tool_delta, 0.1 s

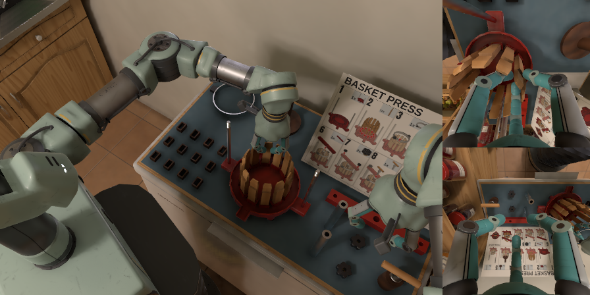R 269 628 219, 0 100 0, -43 0 91, 44, tips 0 -30 146, 26 15 146, -26 15 147. L 107 821 507, -1 100 1, 9 -1 100, 18, tips 0 22 146, 13 -7 148, -13 -8 147. Base. Camera 990, -2 85 52, 100 3 0

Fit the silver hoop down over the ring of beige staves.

R500500500t500501499i500501500m500500499 L500500500500500500504t500506500i500500499m499500500 B500500500
